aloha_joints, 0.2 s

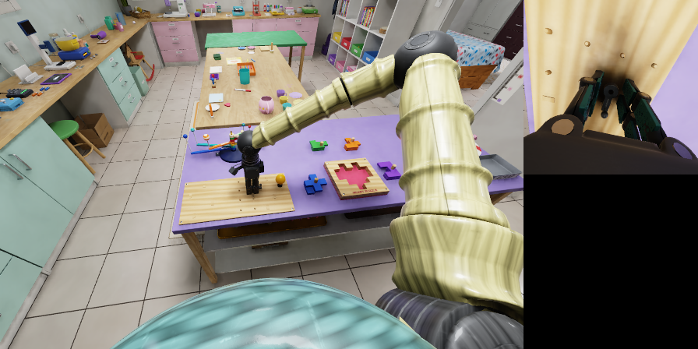R joints 113 34 46 113 -83 -55 -12, 664 -135 20, 0 0 -100, 99 -14 0, 35. Torso joints 598. Base. Camera 127 -23 678, 66 -19 -73, -28 -96 0
[1.964, 0.597, 0.798, 1.975, -1.450, -0.956, -0.218, 0.31, 0.598, 0.000, 0.000, 0.000]

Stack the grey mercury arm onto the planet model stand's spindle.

[1.966, 0.599, 0.798, 1.977, -1.450, -0.956, -0.217, 0.00, 0.598, 0.000, 0.000, 0.000]
